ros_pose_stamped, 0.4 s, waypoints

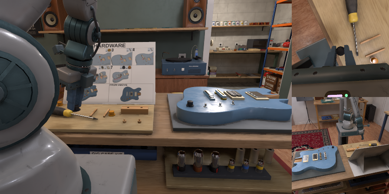R 391 104 950, 11 29 -95, 94 -34 1, 18. Camera -96 -152 1134, 95 7 -31, 7 -100 -2
pose: {position: {x: 0.3909, y: 0.1039, z: 0.9497}, orientation: {x: -0.807, y: -0.569, z: -0.131, w: 0.087}}
gripper: {position: 0.0182}

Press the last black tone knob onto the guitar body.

pose: {position: {x: 0.4066, y: 0.0186, z: 0.9869}, orientation: {x: -0.908, y: -0.391, z: -0.133, w: -0.069}}
gripper: {position: 0.0131}
